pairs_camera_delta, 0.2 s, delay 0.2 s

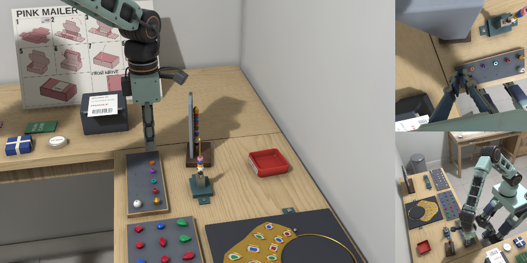R -114 22 997, 1 86 52, 17 51 -84, 11. Base. Camera 594, -2 -85 -52

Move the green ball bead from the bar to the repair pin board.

position x=+0 y=+8 z=+5 grip=-5 | base forward=+0 left=+0 turn_left=+0.0
